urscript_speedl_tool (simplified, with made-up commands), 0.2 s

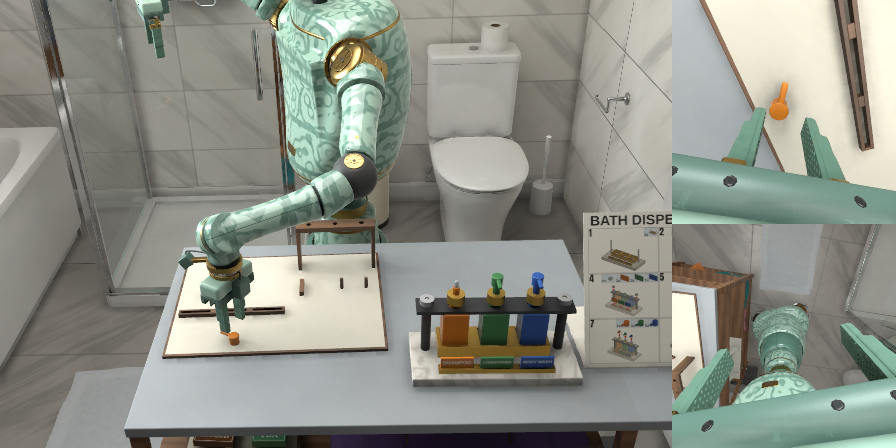R -465 593 1815, 0 100 0, -36 0 93, 110. L -244 968 1203, 0 100 1, 52 -1 85, 38. Base. Camera 1032, -2 53 85, 100 3 0

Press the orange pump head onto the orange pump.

right: speedl(in_tool([0.000, 0.000, 0.000, 0.00, 0.00, 0.00]), a=5)
right: rq_move(0)
left: speedl(in_tool([-0.002, 0.000, -0.001, 0.00, 0.00, 0.00]), a=5)
left: rq_move(168)
set_base([0.000, 0.000, 0.00])
